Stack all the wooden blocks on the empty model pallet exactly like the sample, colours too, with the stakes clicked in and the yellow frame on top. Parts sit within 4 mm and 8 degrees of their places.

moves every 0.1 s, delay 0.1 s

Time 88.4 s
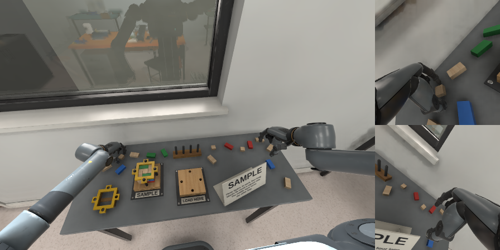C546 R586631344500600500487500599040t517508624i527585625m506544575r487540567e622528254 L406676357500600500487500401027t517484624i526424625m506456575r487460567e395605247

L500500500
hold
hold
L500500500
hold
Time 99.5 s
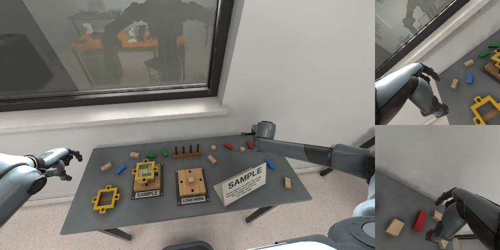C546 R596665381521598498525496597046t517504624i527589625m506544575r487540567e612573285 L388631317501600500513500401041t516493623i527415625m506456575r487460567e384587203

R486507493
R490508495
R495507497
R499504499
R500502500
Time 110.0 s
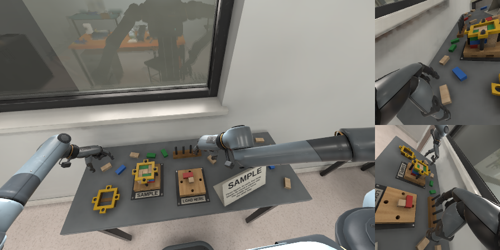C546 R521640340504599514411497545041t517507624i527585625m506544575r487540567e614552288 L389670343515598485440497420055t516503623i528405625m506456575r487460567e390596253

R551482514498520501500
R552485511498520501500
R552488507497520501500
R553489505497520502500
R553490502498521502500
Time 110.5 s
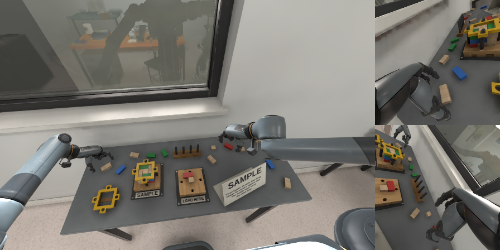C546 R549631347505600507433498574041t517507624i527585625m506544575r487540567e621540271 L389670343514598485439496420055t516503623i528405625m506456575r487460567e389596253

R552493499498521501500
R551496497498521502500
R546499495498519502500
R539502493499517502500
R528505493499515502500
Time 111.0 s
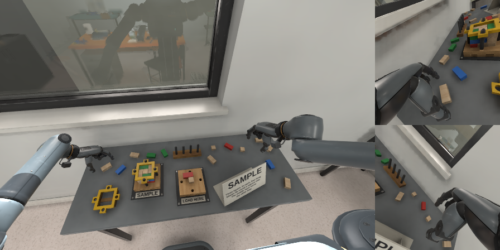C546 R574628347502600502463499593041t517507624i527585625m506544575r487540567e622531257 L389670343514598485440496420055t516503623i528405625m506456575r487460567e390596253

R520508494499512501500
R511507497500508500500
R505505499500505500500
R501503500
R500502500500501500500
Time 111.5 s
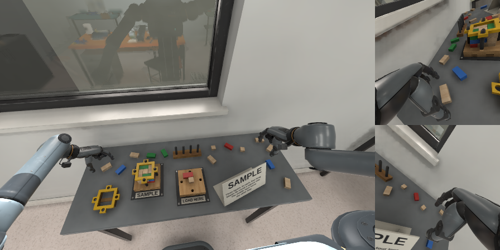C546 R586631344500600500486500599041t517507624i527585625m506544575r487540567e622530253 L389670343514598485440496420055t516503623i528405625m506456575r487460567e389596253

hold
hold
hold
L502504500500501500500t500494500i499505500
L503508500t500488500i499511500
L503511500500501500500t500488500i499511500
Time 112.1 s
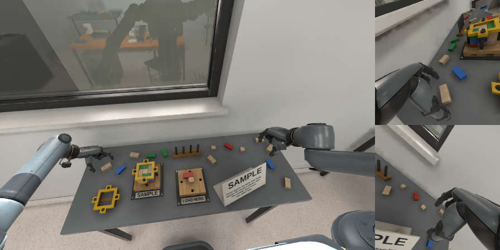C546 R586631344500600500487500599041t517507624i527585625m506544575r487540567e622530254 L389671343514598485439496421054t516501624i528406625m506456575r487460567e390597253

L503512500500501500500t500488500i499511500
L502510500t500489500i499511500
L501507499t501500500i500503500
Lt501497500i500504500m500500499r500500499
Lt501492499i500507499m500500497r500500497
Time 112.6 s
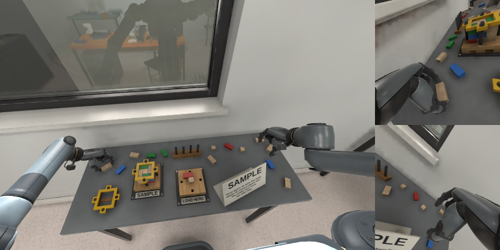C546 R586631344500600500487500599041t517507624i527585625m506544575r487540567e622530254 L391676343514598485438497422030t516486624i526423625m506456575r487460567e392598255

L500500500t501486499i499513498
Lm500500497r500500497
Lt501486498i499514497m500500497r500500497
Lm500500497r500500497
Lm500500497r500500497
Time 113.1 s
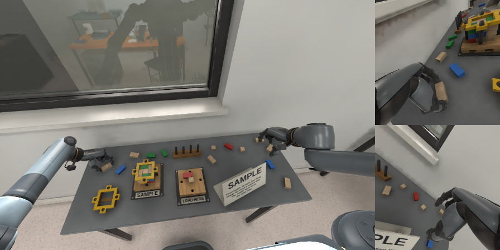C546 R586631344500600500487500599041t517507624i527585625m506544575r487540567e622530254 L391676343514598485438496422027t516484624i526424625m506456570r487460563e392598255

Lm500500497r500500497
L500499500
L500495500t503486498m500500497r500499498
L500489500
L502479499500499500500
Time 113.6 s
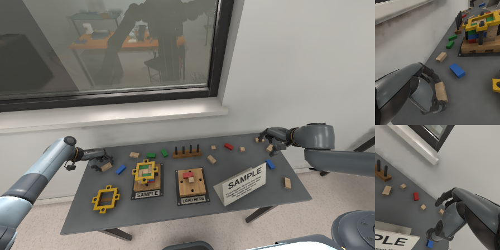C546 R586631344500600500487500599041t517507624i527585625m506544575r487540567e622530254 L391675343514598485438496421027t515484623i526425625m506456566r487459558e392598255

L506471498500496500500m500499498r500499499
L517465497500493500500
L531463494500490499500
R500500499 L543468492500488499500
L550474492500488499500
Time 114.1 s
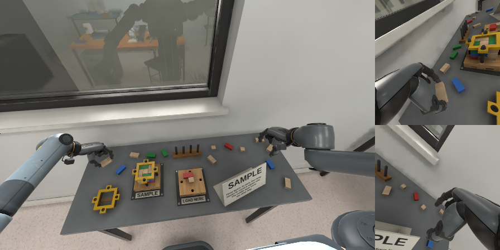C546 R586631344500600500487500599041t517507624i527585625m506544575r487540567e623530254 L399660342515598486446496416028t516484624i526425625m506455563r487458557e386595244

L553479492500489499500
L554483492500489499500
L557486491500488499500
L557488491500488499500
L558491491499488500500
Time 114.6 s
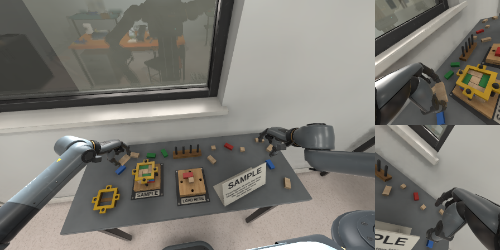C546 R586631344500600500487500599041t517507624i527585625m506544575r487540567e622530254 L427648338518598490466497406028t516484624i526425625m506455563r487458557e386598234

L558493492499489500500
L558495492500489500500
L556497492501489500500
L557498491500489500500
L557500491500489500500
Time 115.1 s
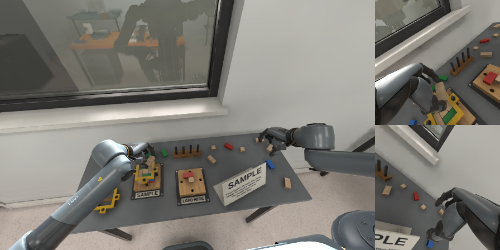C546 R586631344500600500487500599041t517507624i527585625m506544575r487540567e622530254 L459645333520598494487497401028t516484624i526425625m506455563r487458557e400611236

L558504492500488500500
L557506492500488500500t504486498r500499499
L555509492500488500500
L554513492500488500500
L548516492501489500500
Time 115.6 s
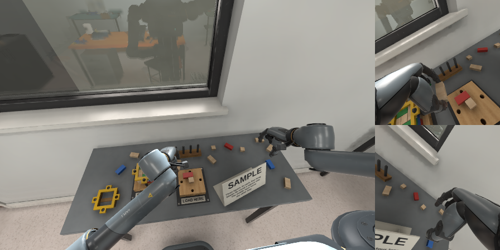C546 R586631344500600500487500599041t517507624i527585625m506544575r487540567e622530254 L490648329521598498510496401028t517484624i526425625m506455563r486457556e423623241

L538518494501490500500e524504509
L526521495500492499500e509500514
L516521497500494499500e502498513
L507515499500496500500e498497510
L502509500500498500500e497498507
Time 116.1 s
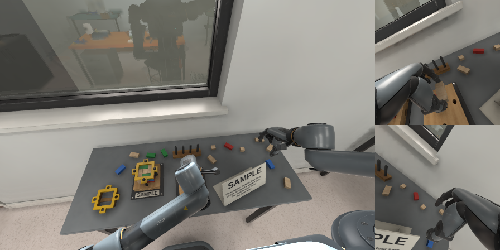C546 R586631344500600500487500599041t517507624i527585625m506544575r487540567e622530254 L508657326521598503527497404028t518484624i526425625m506455563r486457556e435624246

L501505500e497499504
L500503500
hold
hold
hold
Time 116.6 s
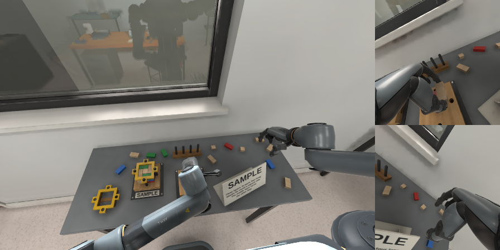C546 R586631344500600500487500599041t517507624i527585625m506544575r487540567e622530254 L509660326521598503529497404028t518484624i526425625m506455563r486457556e434623248

L498506499
L497512499499501500500t501486498
L498511500
L499507500
L499507499
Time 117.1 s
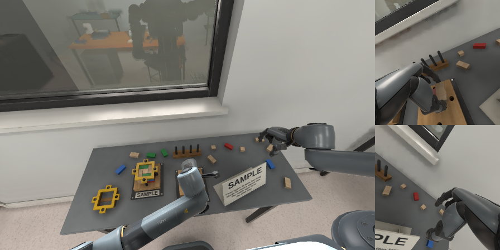C546 R586631344500600500487500599041t517507624i527585625m506544575r487540567e622530254 L508664326521598502528496404028t517484624i526425625m506455563r486457556e433624248

L499509499
L499508500
L498506500
L498504500
L499503500
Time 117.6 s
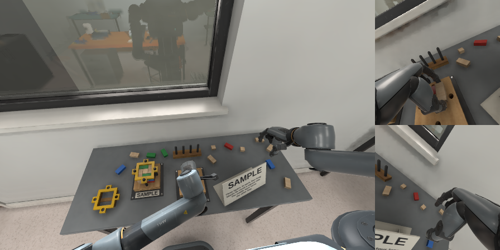C546 R586631344500600500487500599041t517507624i527585625m506544575r487540567e622530254 L508668326521598502528496404028t516484624i526425625m506455563r486457556e433624247

L499502500
hold
L500501500
hold
hold
R498500502500498499500t500496500i501504500 L500501500t502489499i499510499
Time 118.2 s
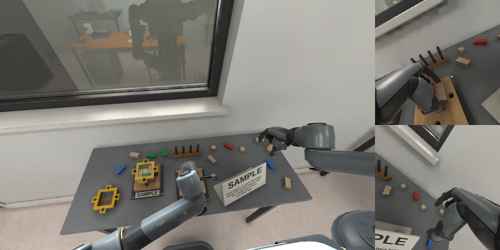C546 R586631344500600500487500599041t517507624i527585625m506544575r487540567e622530254 L508669326521598502528496404028t516484624i526425625m506455563r486457556e433624247

R496501504500496497500t500490500i501510500 L500502500t501496500i500503500
R490504510502492495500 Lt500501500i500499500
R483507518503488493500 Lt500501500i500499500
R475513526504486491500 Lt500502500i500499500
R469518531505484490500e497525538 L500500500t500502500i500498500
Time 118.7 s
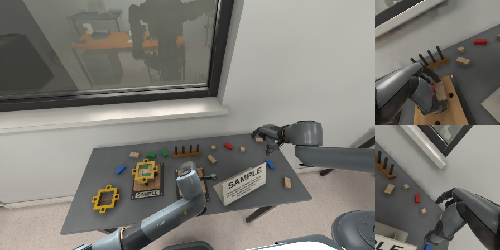C546 R582633348507600503475499597055t517498624i528595625m506544575r487540567e623533259 L508669326521598502528496404030t516485624i526422625m506455563r486457556e433624247

R466524533506483490500e493528542 L500498500t500506500i500495500m500501502r500501502
R467528533507482490500e489532541 L499496500t501507500i501493500m500501505r500501505
R470535529507484491500e486536538 L499490500t501505500m500500506r500501505
R474539525507485493500 L499483500m500500506r500501505
R480541519507487495500 L494473502500501501500m500500506r500501505e494497505
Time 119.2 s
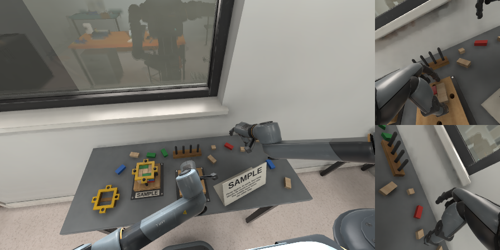C546 R564648367523595520444496583056t517497624i528595625m506544575r487540567e618550280 L507666326521598502528496404040t517492624i527415625m506456569r487458561e432624246

R486540513506490496500 L486466504m500501505r500501505e489496506
R492535507504494497500 L471463507500502502500
R496528503503496498500 L459464509500502503500
R499519500 L450468509500502503500m500500501
R500511499501499500500 L446473508499502503500
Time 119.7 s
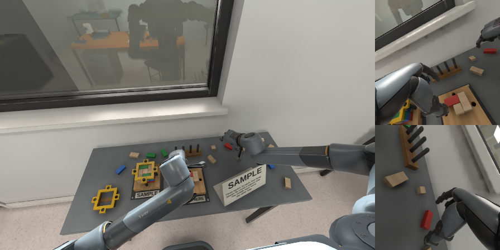C546 R558667373525592531432493573056t517497624i528595625m506544575r487540567e611569288 L493648329518598502526497403040t517493624i527415625m506457574r487459566e425622248

R500505500500499500500 L444477506499502503500e464487493
R500502500 L443479505500502503500
L442482503500502503500
L442484501500502503500
L441486498500502503500
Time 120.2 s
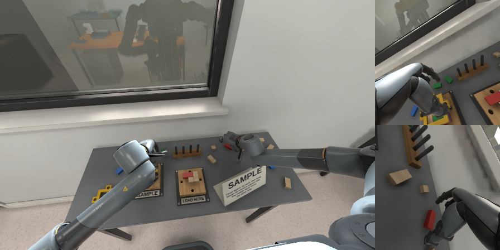C546 R558669373525592532432493573056t517497624i528595625m506544575r487540567e611572287 L462637332513599501522498402040t517493624i527415625m506457575r487459566e406615242

L441487496
L441489495500501502500e471476474
L440490493500502503500e473474472
L440491491500502503500
L440493489500501503500
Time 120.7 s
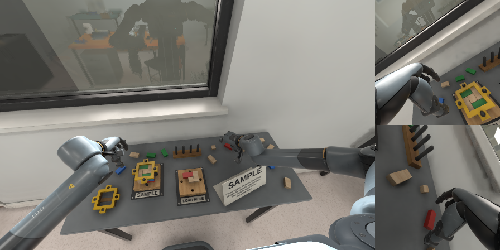C546 R558669373525592532432493573056t517497624i528595625m506544575r487540567e611572287 L432630330509600501519499402040t517493624i527415625m506457575r487459566e390603228

L441495487500502503500
L443496485500502503500
L449499485500501503500
L454502485500501503500
L463505486500501503500
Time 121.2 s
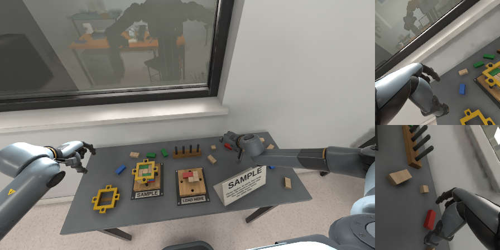C546 R558669373525592532432493573056t517497624i528595625m506544575r487540567e611572287 L399628322504600501515500401040t517493624i527415625m506457575r487459566e384591211

L473506489500501503500
L484507493
L492506497499501501500
L498504499
L500502500
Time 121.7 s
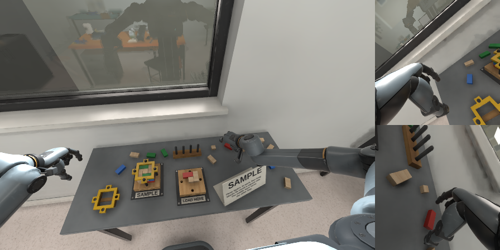C546 R558669373525592532432493573056t517497624i528595625m506544575r487540567e611572287 L388631317501600500513500401040t517493624i527415625m506457575r487459566e384588204

L500501500
hold
hold
R501501502t500505500i500495500
R503502505t500511500i499490500
R504505507501501500500t500503500i500497500
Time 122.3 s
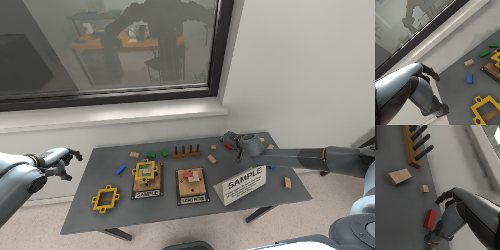C546 R558669374525592532432493573051t517500624i528592625m506544575r487540567e611572287 L388631317500600500513500401040t517493624i527415625m506457575r487459566e384588204

R505508508i500500499
R504510506t500503500i500497500
R501509502t500504500i500496500
R500508500t500509500i499492500m500500498r500500498
R500504500t500501500i500498500m500500501r500501500
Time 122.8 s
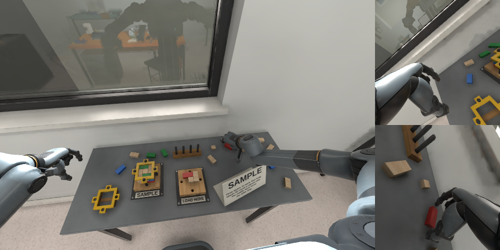C546 R560673376525591532432493573043t517506624i527586625m506544575r487540567e609576287 L388631317500600500513500401040t517493624i527415625m506457575r487459566e384588204

R500502500t500501500i500497500m500500501
Rt500499500i500502500r500500501
hold
hold
Rt500503500i500493500
Rt500508500i499488500
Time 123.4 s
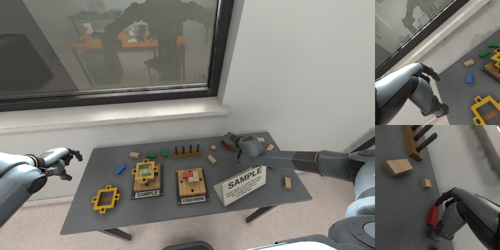C546 R560674377525591532432493573039t517508624i527584625m506544575r487540567e608578287 L388631317500600500513500401040t517493624i527415625m506457575r487459566e384588204

Rt500510500
Rt500509500
Rt500499500m500500499
Rt501503499i500492498m500500497r500500498
Rt501509498i499487497r500500497
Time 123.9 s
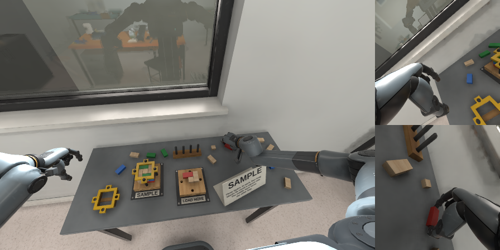C546 R560674377525591532432493573030t516513624i526575625m506544575r487540567e609578287 L388631317500600500513500401040t517493624i527415625m506457575r487459566e384588204

Rt501511499i499489498m500500497
R500497500t501515498i499488498m500500497r500500497
R499492500i499487498m500500497r500500497
R498484498500498500500t502514498m500500497
R495475495500496500500m500500497r500500497
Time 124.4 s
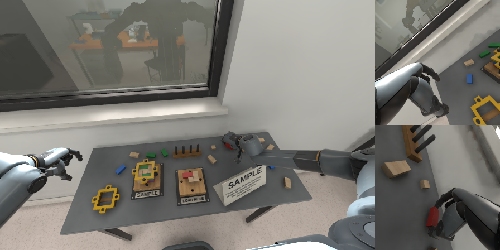C546 R560673377525591532432493573028t516514623i526573625m506544570r487540562e609577287 L388631317500600500513500401040t517493624i527415625m506457575r487459566e384588204

R489472486500492500500
R478474473499488500500t503513499i499486497m500500497r500501497
R469478463499486500500e509478494
R465483458500486500500e506482496
R463487456500486500500m500501498r500501498e506488494
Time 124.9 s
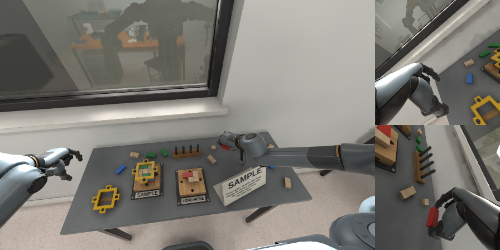C546 R549659363518591537419493558028t516514623i526573625m506544565r487541558e614565285 L388631317500600500513500401040t517493624i527415625m506457575r487459566e384588204

R462491455499485501500e503495496
R462494455499485501500e501497499
R462496455500486500500
R461497455500486500500
R461500455499485500500
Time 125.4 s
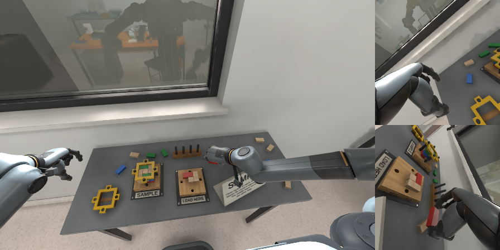C546 R528655339508591541406493534029t516514623i526573625m506545564r486542556e616561284 L388631317500600500513500401040t517493624i527415625m506457575r487459566e384588204

R464503458499486500500
R468506462499487500500
R474508468500488501500e491511510
R481510476500489501500e492510508
R488510485499492500500e494509505
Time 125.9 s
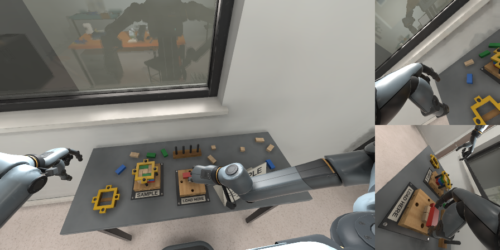C546 R511657320499591541401493512029t516514623i526573625m506545564r486542556e612567288 L388631317500600500513500401040t517493624i527415625m506457575r487459566e385588204

R494509492499495500500
R498506497500497500500
R499503499
hold
hold
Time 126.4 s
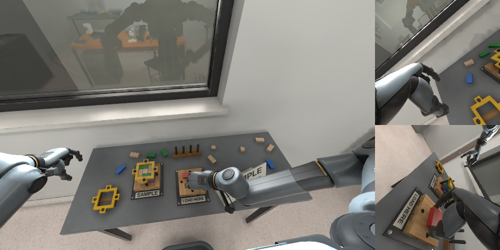C546 R507661315495591541400493503029t516514623i526573625m506545564r486542556e610570289 L388631317500600500513500401040t517493624i527415625m506457575r487459566e384588204

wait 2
R498501501499501500500
R497502502499502500500
R497504502500502500500
R499505501t504514499r500501500
R500507500
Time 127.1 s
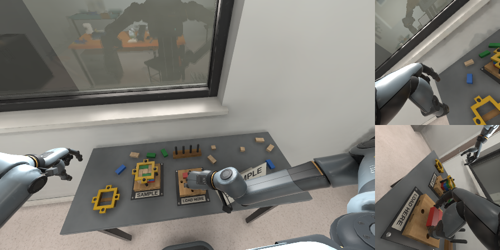C546 R507662316496592540400493506029t516514624i526573625m506545564r486542556e609572290 L388631317500600500513500401040t517493624i527415625m506457575r487459566e385588204

R500508501
R500508502
R500506502
R500504501t501514498
R499503501
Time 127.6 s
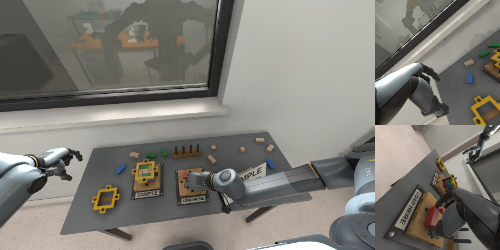C546 R507666317496592540400493506029t518514624i526573625m506545564r486543556e608575290 L388631317500600500513500401040t517493624i527415625m506457575r487459566e384588204

hold
R500501500
hold
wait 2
R500501500t501507500i499493499
Rt501500500i500499500
